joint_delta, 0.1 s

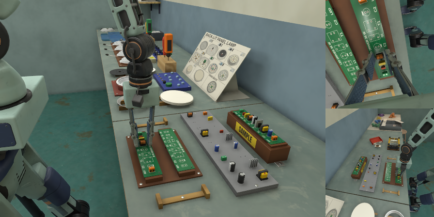R joints -28 36 -23 132 44 19 55, 375 44 46, 0 0 -100, -100 -4 0, 29. Torso joints 401. Base. Camera 304 -591 467, 18 88 -45, 98 -20 0

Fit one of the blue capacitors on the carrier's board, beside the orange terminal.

R475483465492473532523500 B500500500
